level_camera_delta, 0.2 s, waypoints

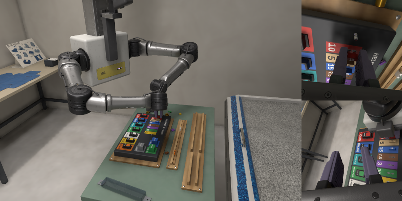R -24 504 1013, -28 43 86, 91 41 9, 33. L 32 647 1133, 0 100 0, 97 0 -24, 18. Base. Camera 705, -1 44 90, 100 2 0

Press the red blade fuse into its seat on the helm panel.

R500500500 L499503501500500500482
